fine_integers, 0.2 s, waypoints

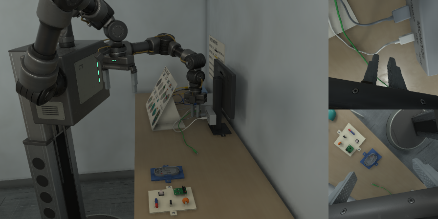R 305 -96 412, 0 -1 -100, -97 23 0, 110. L 505 405 108, -1 -6 -100, 97 -25 0, 19. Base. Camera 745 -1138 755, -24 90 -37, 97 24 -4
30500,-9615,41178,19404,-24640,42,11000,50478,40499,10782,24486,19022,-687,1863,0,0,0

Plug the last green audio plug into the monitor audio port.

30508,-9646,41184,19415,-24662,17,11000,52596,24078,9596,16108,26037,-760,1863,77,0,0
